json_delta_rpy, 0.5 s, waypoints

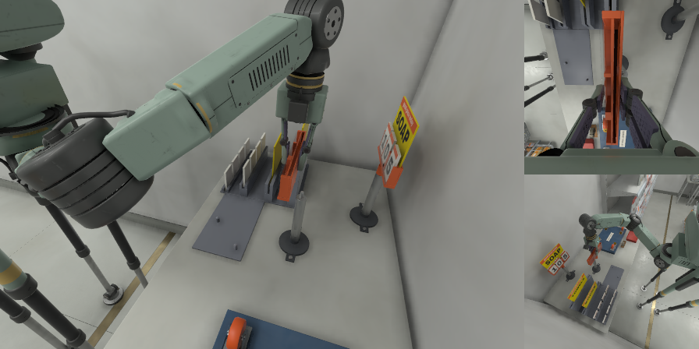R 721 139 275, -1 1 -100, 100 -2 -1, 23. Base. Camera 760 -304 562, -19 77 -61, 97 25 2

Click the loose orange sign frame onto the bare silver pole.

{"arm": {"position": {"x": 32.5, "y": -0.5, "z": -13.2}, "rotation": {"roll": -0.1, "pitch": -0.6, "yaw": 0.0}, "grip": 0.11}, "base": {"forward": -0.5, "left": 0.0, "turn_left": 0.0}}
